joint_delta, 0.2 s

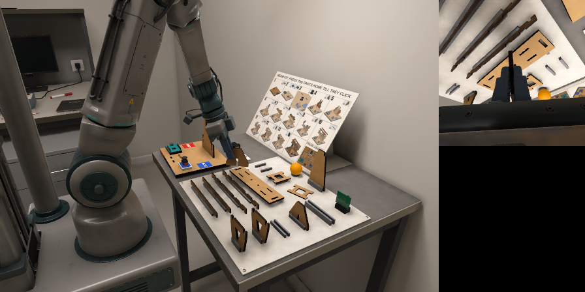R joints 9 18 46 131 -53 43 -64, 426 144 969, 29 -22 -93, 61 79 0, 5. Torso joints 528. Base. Camera 63 -554 1370, 38 82 -43, 90 -43 -1

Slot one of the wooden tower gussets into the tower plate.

R477517542477486508457495 B500500500
